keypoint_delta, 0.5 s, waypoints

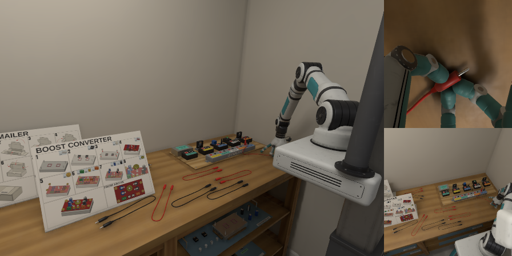R 602 571 1313, 1 100 2, -47 2 -88, 11, tips 0 -13 133, 106 -34 135, 8 11 132, -8 12 132, -107 -35 134. Base. Camera 570, 1 28 96, 100 -4 0

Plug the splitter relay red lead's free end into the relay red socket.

R498466500494500490504500510t500503498i496501503m500498499r501498499l504501503 B500500500
